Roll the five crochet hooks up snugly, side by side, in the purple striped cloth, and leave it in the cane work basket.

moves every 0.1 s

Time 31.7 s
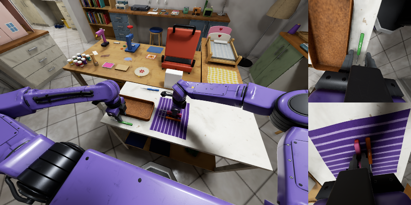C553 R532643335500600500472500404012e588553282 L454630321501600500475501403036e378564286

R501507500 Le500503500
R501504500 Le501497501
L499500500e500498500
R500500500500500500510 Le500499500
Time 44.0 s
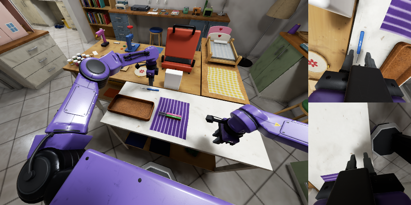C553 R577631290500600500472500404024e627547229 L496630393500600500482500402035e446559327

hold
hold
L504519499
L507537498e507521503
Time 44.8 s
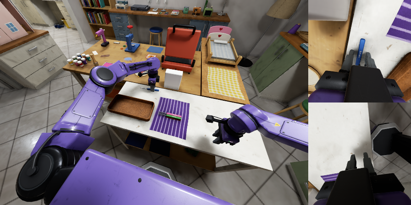C553 R577631290500600500472500404024e627547229 L498646392500600500482500402035e450568327

L500509500
L500504500
hold
L500500500500500500465
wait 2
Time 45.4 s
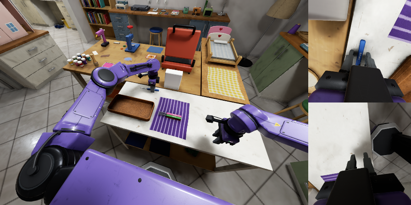C553 R577631290500600500472500404024e627547229 L498648392500600500482500402035e450569327

hold
hold
hold
hold
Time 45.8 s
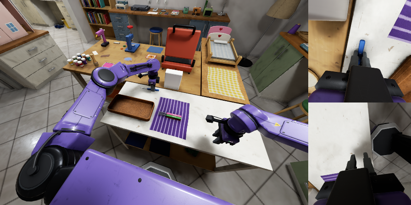C553 R577631290500600500472500404024e627547229 L498648392500600500482500402012e450569327

hold
L499499500
L499492500
L500483500
L500467500
L500459499
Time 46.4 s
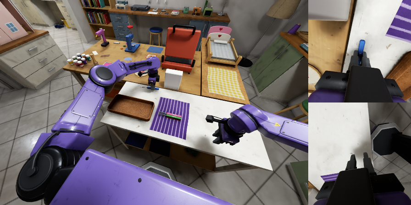C553 R577631290500600500472500404024e627547229 L498643392500600500482500402012e449566327

L500466500
L500483499
hold
hold
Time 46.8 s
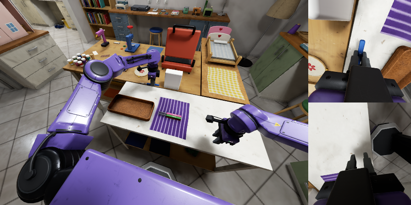C553 R577631290500600500472500404024e627547229 L498634392500600500482500402012e448561327

hold
L512492480500502500500
L523485459500503500500e486476496
L533482442500504500500e486470494
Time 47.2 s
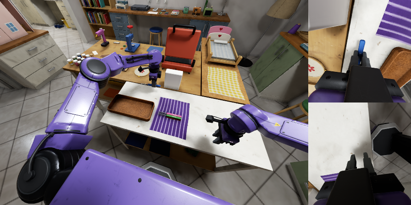C553 R577631290500600500472500404024e627547229 L502632386500600501481501402012e446557326

L535485437499503500500e492474493
L536490435499503500500e501476493
L536495436499503500500e506479493
L536498435499503500500e512481493
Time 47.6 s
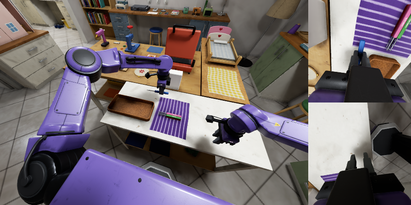C553 R577631290500600500472500404024e627547229 L514628364500600501477501403012e445548323

L536501435499503500500e517485493
L536506436499503500500e522488493
L534512440499503500500e525493494
L527520452e524500496
